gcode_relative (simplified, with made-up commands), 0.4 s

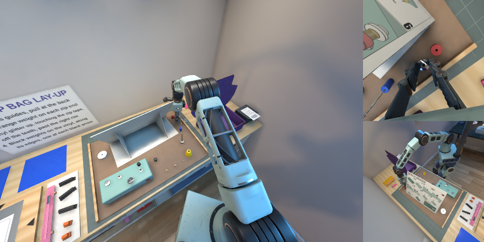R 565 370 850, -2 5 -100, 93 37 0, 28. Base. Camera -6 158 1525, 63 19 -75, 29 -96 0

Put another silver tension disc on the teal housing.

G91 G1 X0.0 Y0.0 Z28.0 A0.0 B0.0 C0.0 S17.7
